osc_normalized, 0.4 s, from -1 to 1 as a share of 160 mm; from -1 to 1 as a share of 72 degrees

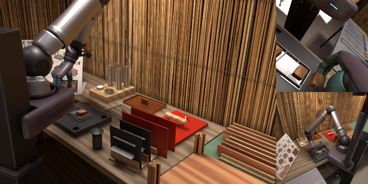R 355 125 115, 1 0 -100, -97 23 -1, 27, tips 15 24 124, 24 66 126, 6 67 125, -9 41 58, -21 40 52. Base. Camera -674 -709 654, 84 38 -39, 41 -91 2

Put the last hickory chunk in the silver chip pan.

[-0.169, -0.361, -0.043, -0.002, 0.001, -0.054, 0.74, 0.000, 0.000, 0.000, 0.000, 0.000, 0.000, 0.000, 0.000, 0.000, 0.000, 0.006, -0.006, -0.002, 0.006, -0.006, 0.000, 0.000, 0.000]
